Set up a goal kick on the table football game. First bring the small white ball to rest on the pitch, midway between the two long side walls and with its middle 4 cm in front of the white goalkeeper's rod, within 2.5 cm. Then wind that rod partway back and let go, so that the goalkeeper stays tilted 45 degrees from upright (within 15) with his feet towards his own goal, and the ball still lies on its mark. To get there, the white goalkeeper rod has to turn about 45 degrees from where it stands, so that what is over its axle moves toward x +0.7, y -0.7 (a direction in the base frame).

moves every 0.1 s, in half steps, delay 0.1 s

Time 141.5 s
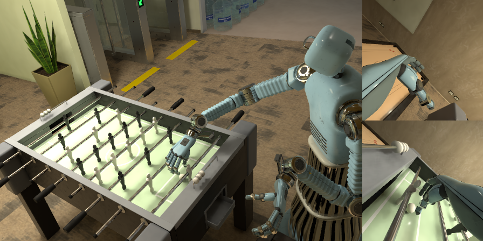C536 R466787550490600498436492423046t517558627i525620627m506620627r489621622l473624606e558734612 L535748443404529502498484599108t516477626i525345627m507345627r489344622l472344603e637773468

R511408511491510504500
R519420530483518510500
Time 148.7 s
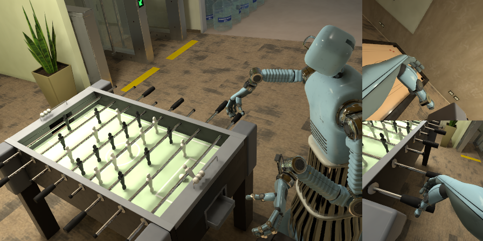C536 R546784647511581443427545551067t516548628i525632628m507631627r489632623l472635607e645737647 L535748443404529502498484599108t516477626i525345627m507345627r489344622l472344603e638773468

R501430550l500501500
R500426552
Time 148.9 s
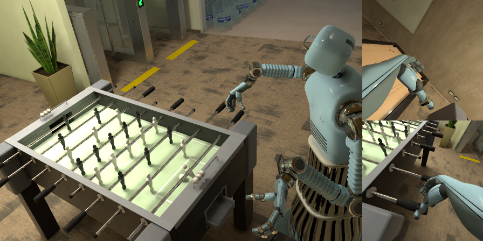C536 R546777652510582443427545551073t516545628i525634627m507634627r489635623l472638606e645733649 L535748443404529502498484599108t516477626i525345627m507345627r489344622l472344603e638773468

R503436544
R501454534
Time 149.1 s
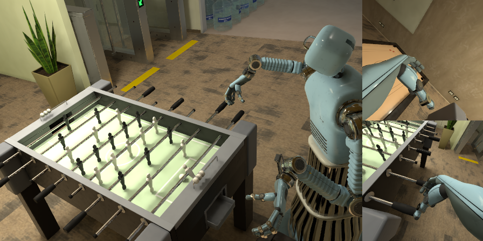C536 R546769658510581443427545551073t516545628i525634627m507634627r489635623l472638606e644729651 L535748443404529502498484599108t516477626i525345627m507345627r489344622l472344603e638773468

R501472519
R500488508
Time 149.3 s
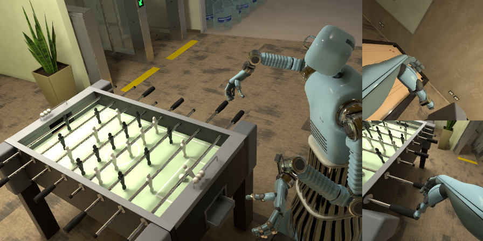C536 R547765661511581443427545551073t516545628i525634627m507634627r489635623l472638606e643726653 L535748443404529502498484599108t516477626i525345627m507345627r489344622l472344603e638773468

hold
hold
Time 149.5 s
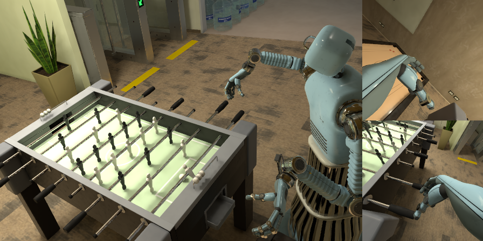C536 R547765661511581443427545551073t516545628i525634627m507634627r489635623l472638606e643726653 L535748443404529502498484599108t516477626i525345627m507345627r489344622l472344603e638773468

hold
hold
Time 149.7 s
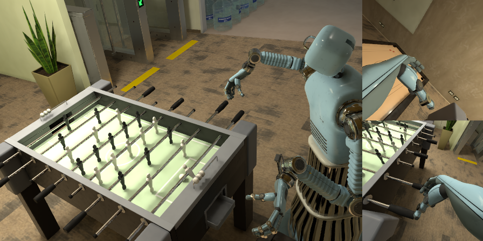C536 R547765661511581443427545551073t516545628i525634627m507634627r489635623l472638606e643726653 L535748443404529502498484599108t516477626i525345627m507345627r489344622l472344603e638773468

hold
hold
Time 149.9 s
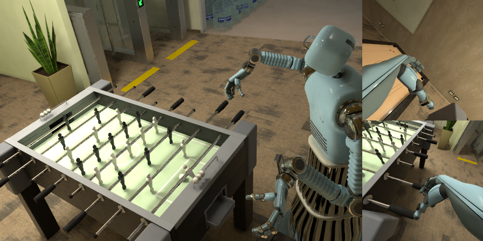C536 R547765661511581443427545551073t516545628i525634627m507634627r489635623l472638606e643726653 L535748443404529502498484599108t516477626i525345627m507345627r489344622l472344603e638773468

hold
hold
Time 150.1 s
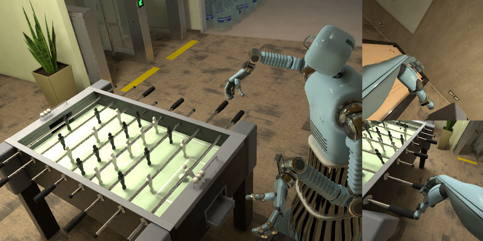C536 R547765661511581443427545551073t516545628i525634627m507634627r489635623l472638606e643726653 L535748443404529502498484599108t516477626i525345627m507345627r489344622l472344603e638773468

done
